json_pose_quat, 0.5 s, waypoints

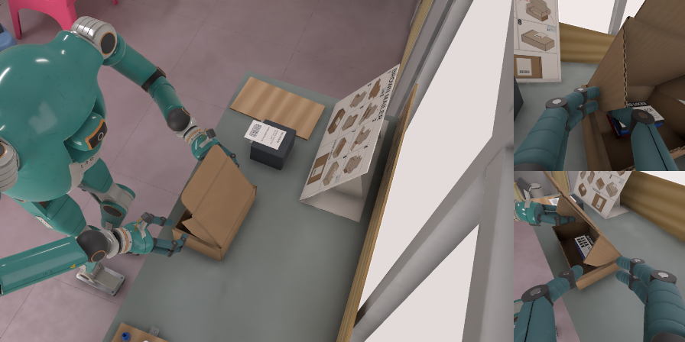R 479 -160 166, 49 66 -57, 84 -54 10, 47, tips 0 -32 145, 12 32 147, -12 32 147. L 533 97 96, 90 -39 -19, -37 -92 15, 0, tips 0 8 146, 12 -7 146, -12 -8 146. Base. Camera 813 -632 1358, -14 52 -84, 93 36 6
{"right": {"position": [0.479, -0.160, 0.166], "rotation": [0.181, -0.765, -0.446, -0.428], "gripper": 0.047, "thumb": [0.000, -0.032, 0.145], "index": [0.012, 0.032, 0.147], "middle": [-0.012, 0.032, 0.147]}, "left": {"position": [0.533, 0.097, 0.096], "rotation": [0.177, 0.766, -0.101, 0.610], "gripper": 0.000, "thumb": [0.000, 0.008, 0.146], "index": [0.012, -0.007, 0.146], "middle": [-0.012, -0.008, 0.146]}, "base": [0.000, 0.000, 0.000]}

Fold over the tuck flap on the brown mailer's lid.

{"right": {"position": [0.510, -0.128, 0.245], "rotation": [0.045, -0.760, -0.591, -0.266], "thumb": [0.000, -0.033, 0.146], "index": [0.012, 0.033, 0.147]}, "left": {"position": [0.534, 0.096, 0.092], "rotation": [0.177, 0.769, -0.102, 0.605], "thumb": [0.000, -0.006, 0.139], "index": [0.012, 0.003, 0.143], "middle": [-0.012, 0.001, 0.142]}}
